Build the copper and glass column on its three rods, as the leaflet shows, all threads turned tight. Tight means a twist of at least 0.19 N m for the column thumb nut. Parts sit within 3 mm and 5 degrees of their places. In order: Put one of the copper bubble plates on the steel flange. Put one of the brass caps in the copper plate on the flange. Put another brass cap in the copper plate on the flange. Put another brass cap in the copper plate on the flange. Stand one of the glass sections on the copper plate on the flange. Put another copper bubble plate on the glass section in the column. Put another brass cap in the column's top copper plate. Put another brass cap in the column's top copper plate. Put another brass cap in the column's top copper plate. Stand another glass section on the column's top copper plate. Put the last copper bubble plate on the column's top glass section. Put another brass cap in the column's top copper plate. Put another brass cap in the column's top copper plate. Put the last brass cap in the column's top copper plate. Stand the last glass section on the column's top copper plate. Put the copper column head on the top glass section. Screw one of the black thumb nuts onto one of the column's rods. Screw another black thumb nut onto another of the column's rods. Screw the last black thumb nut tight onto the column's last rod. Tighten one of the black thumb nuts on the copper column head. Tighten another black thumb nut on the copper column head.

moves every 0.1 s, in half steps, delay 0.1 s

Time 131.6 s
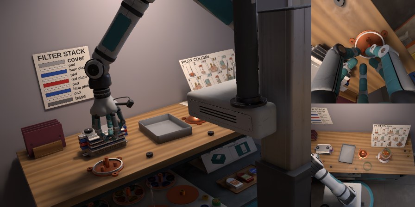C516 R442597500501600500408501461027t500478647i521493647m513517646r487518646l480494647e515464488

R491520492
hold
hold
hold
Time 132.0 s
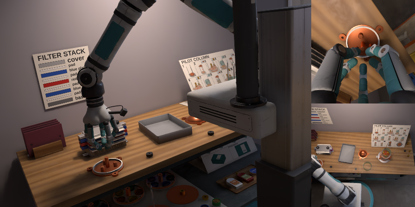C516 R437602497501600500409501459027t500478647i521493647m513517646r487518646l480494647e510468487

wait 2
R503498502
hold
R504498500
hold
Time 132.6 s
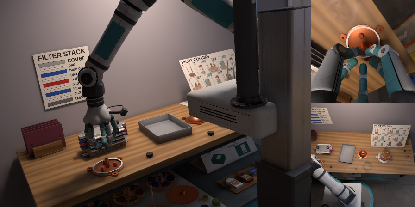C516 R437602497500600500409500459027t500478647i521493647m513517646r487518646l480494647e510468487

hold
hold
R503518499
R503538499
R503550499
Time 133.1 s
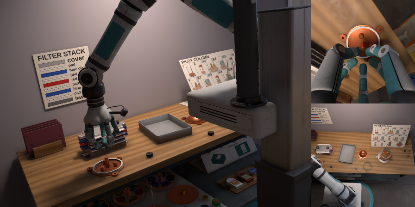C516 R438603497500600500409500459027t500478647i521493647m513517646r487518646l480494647e510469487

R503552499
R503546499
R503534499
R501516498
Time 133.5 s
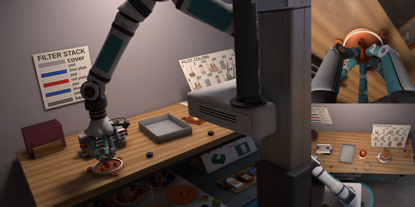C516 R438614497501600500409501459027t500478647i521493647m513517646r487518646l480494647e505475488

hold
hold
hold
Rt500504500i496501500m498498500r501498500l503501500
Rt500505500i495502500m497496500r502497500l505501500
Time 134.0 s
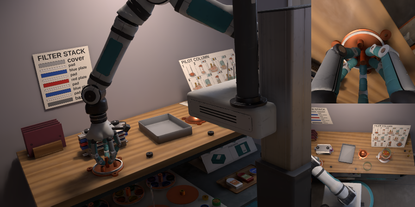C516 R437617497500600500409500459027t500478647i521493647m513517646r487518646l480494647e503476488

Rt500505500i495502500r502496500l505502500
Rt500505500i494502500m497496500r502496500l505502500
Rt500505500i494502500m497496500r503496500l505502500
Rt500505500i494502500m497496500r503496500l505502500
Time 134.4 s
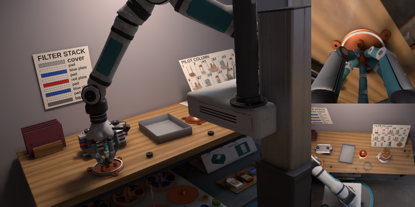C516 R437617497500600500409500459018t500484647i516495647m510513647r489514646l485495647e503476488

Rt500505500i494502499m497496500r503496500l506502499
Rt500500499i499500499m500499500r503496500l501500499
Rt500506496i490503494m495492495r505494496l510503495
Rt500518489i475508482m486480483r514481484l525507483
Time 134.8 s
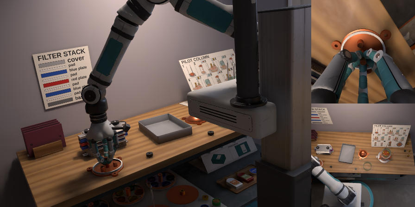C516 R437616497500600500409500459011t500487648i513496648m508511648r492511647l487496648e504476488

Rt500527481i463512468m478470470r520472470l536512469
Rt500529478i460512463m477468465r522470466l538512464
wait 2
Rt500527479
hold
R503494499
